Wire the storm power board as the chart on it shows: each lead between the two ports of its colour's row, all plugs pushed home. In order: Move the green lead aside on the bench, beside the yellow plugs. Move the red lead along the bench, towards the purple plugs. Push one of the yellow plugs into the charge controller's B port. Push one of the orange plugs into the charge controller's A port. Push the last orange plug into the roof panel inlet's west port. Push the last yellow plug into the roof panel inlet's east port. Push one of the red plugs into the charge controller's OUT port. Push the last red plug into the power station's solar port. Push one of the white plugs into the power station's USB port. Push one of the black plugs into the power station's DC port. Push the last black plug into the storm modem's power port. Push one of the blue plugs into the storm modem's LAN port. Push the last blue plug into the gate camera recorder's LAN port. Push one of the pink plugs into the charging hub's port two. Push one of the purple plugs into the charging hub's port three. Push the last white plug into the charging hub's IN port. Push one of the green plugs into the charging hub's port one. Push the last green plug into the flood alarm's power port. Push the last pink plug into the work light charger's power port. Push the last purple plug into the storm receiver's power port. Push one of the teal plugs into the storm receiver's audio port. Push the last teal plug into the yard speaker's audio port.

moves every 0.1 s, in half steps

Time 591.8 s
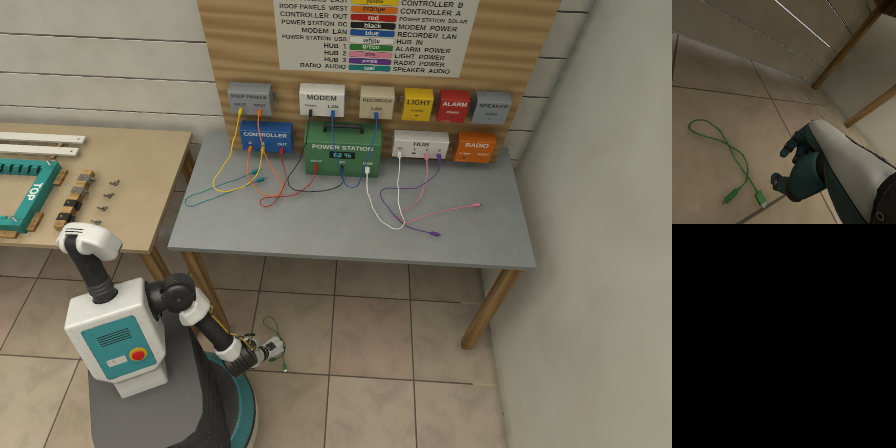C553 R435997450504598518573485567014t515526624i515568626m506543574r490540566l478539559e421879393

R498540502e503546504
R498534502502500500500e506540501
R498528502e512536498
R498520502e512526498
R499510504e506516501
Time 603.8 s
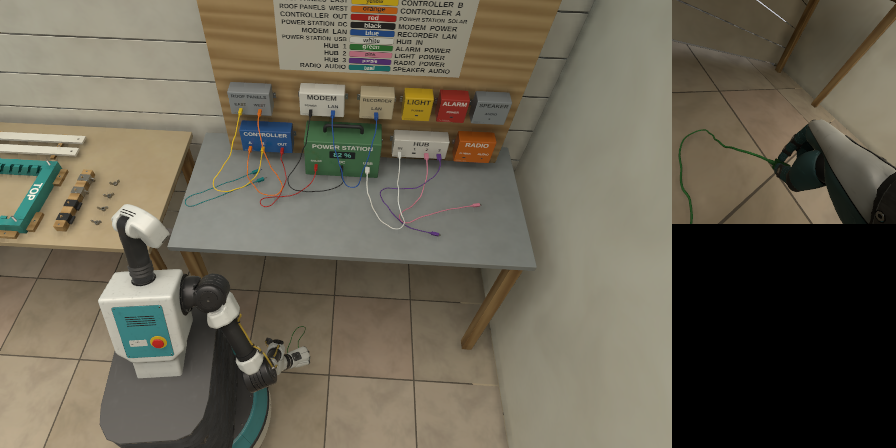C553 R466990438509598520588483543000t515541623i516559625m507545563r490543556l478542551e438877380

R500446500e498452496
R500448500e496454497
R499450498e495456498
R499448498e496454497
R499448498t506517492e496454498
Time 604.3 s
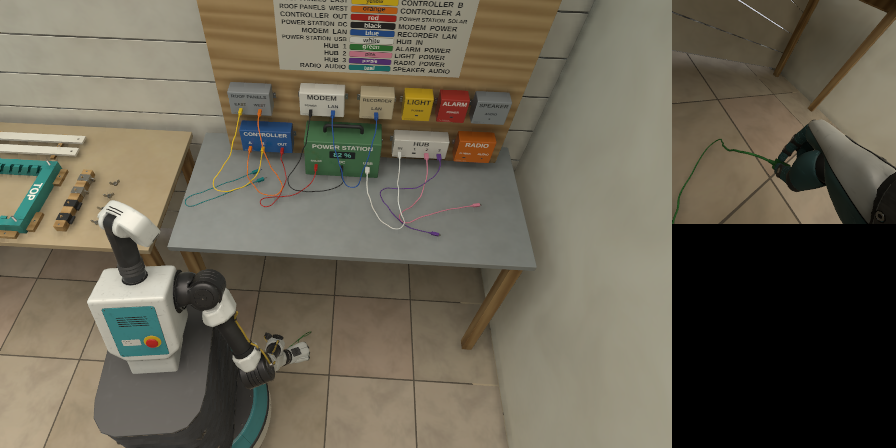C553 R466977438509598520588483543000t515541623i516559625m507545563r490543556l478542551e438865378

R500448500e496456498
R500452500e494458501
R500452500e494456501
R500450500e496456500
R501452497e496456500
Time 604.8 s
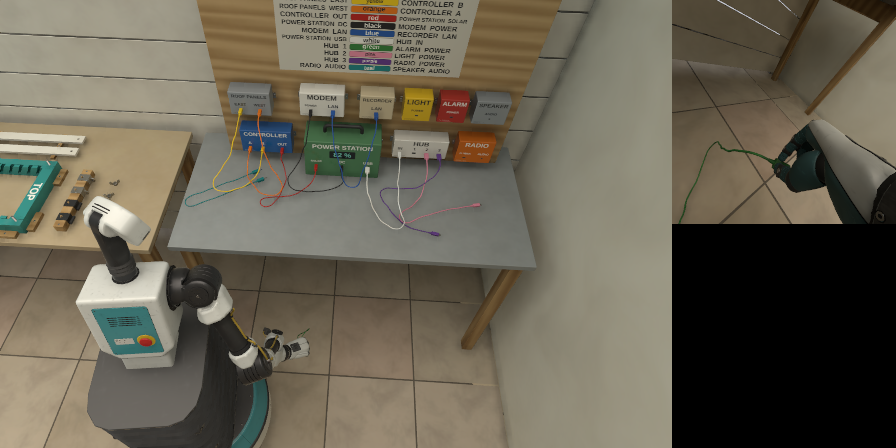C553 R466965438509598520589483543000t516541623i516559625m507545563r490543556l478542551e437853378

R499450498e497456499
R499454498e496458500
R499454498e496458500
R499452498e497458499
R499452498e497456499
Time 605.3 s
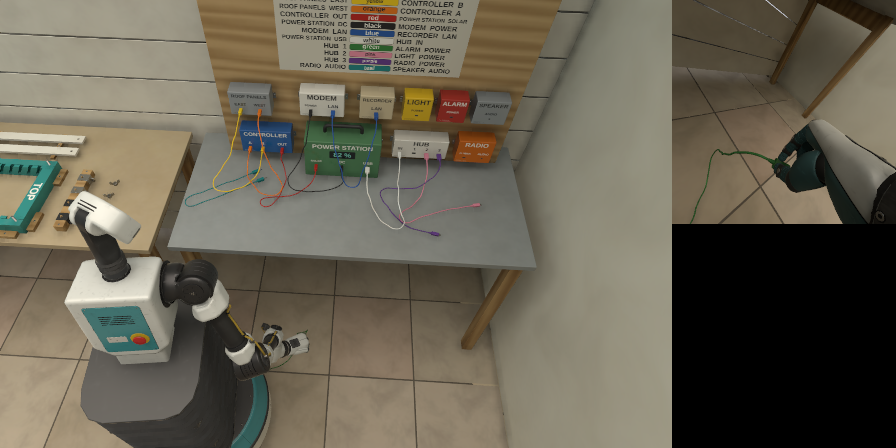C553 R466955438509598520588483543000t516541623i516559625m507545563r490543556l478542551e436842378

R499450498e499456498
R499454498e497458499
R499452498499500498500e499456498
R499454498e498458501
R499452498e500458500
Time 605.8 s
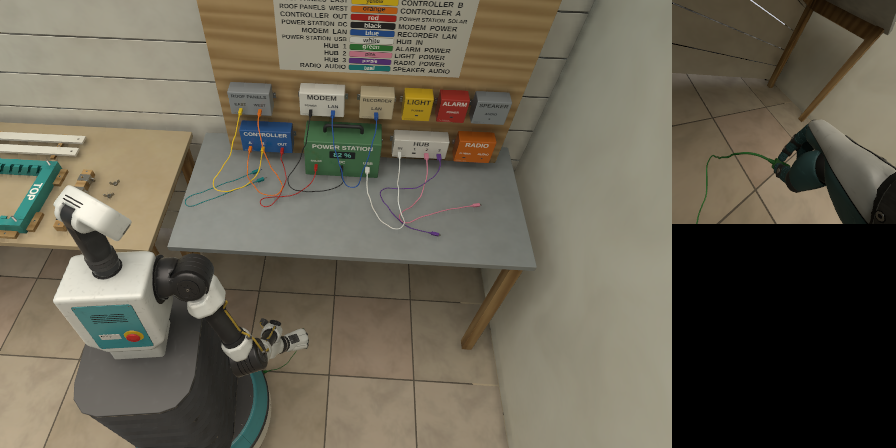C553 R466944437509598520588483543000t516541623i516559625m507545563r490543556l478542551e436831377

R500454500e500456500
R500452500e500456500
R500452500e502456499
R499454498e502456499
R499456498e498458501
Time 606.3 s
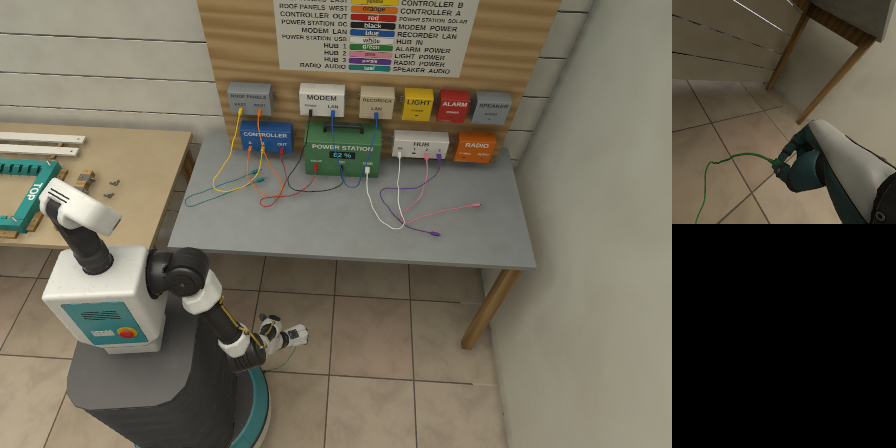C553 R466932437509598520588483544000t516541623i516559625m507545563r490543556l478542551e436820376

R499454498e500456500
R499454498e499456503
R499452498t504517492i502488496e500454500
R499454498498500501500e501456502
R499456498e500456504
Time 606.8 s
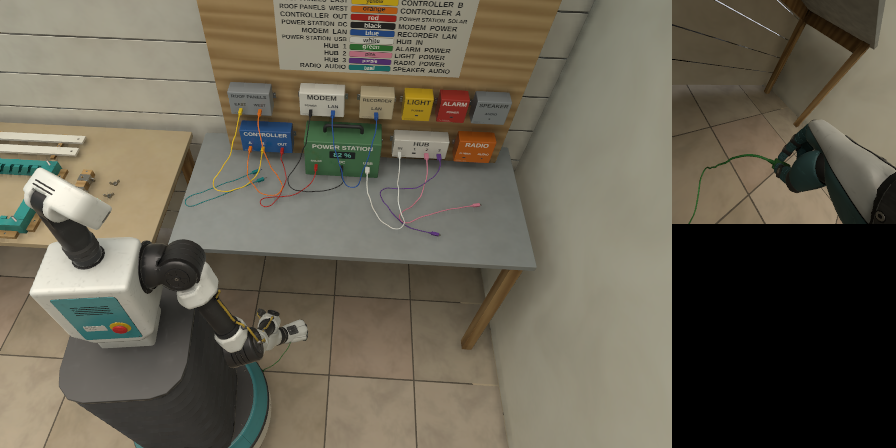C553 R466922436509598520588483544000t516541623i516560625m507545563r490543556l478542551e435809376

R500462500e494460513
R498470501e492468514
R497480499e495480510
R497488499499500498500
hold
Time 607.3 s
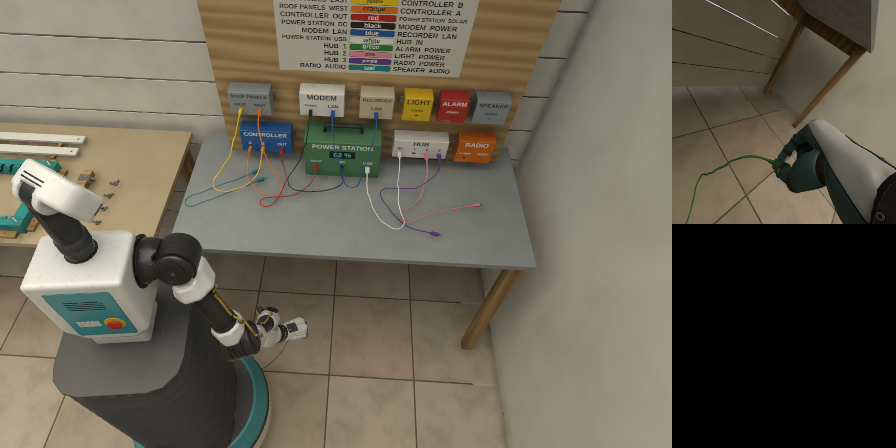C553 R466916436509598519588483544000t516541623i516560625m507545563r490543556l478542551e434802378

hold
hold
hold
hold
hold
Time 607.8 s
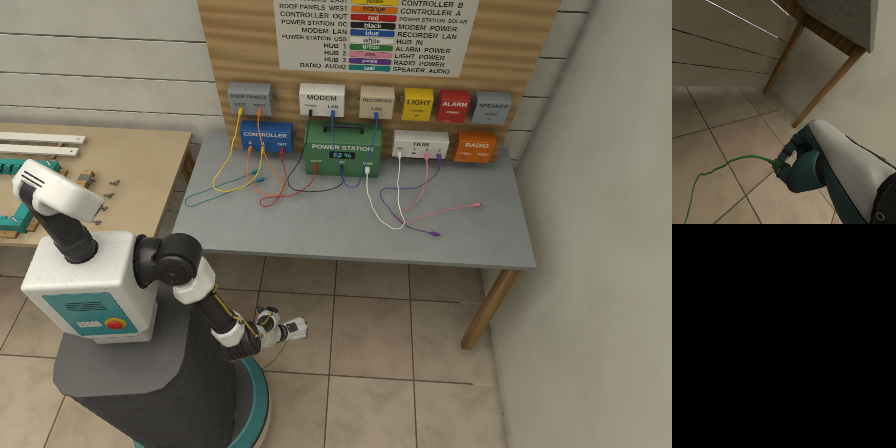C553 R466916436509598519588483544000t516541623i516560625m507545563r490543556l478542551e434802377

E508491
E528468
E555438
E574416
E576413
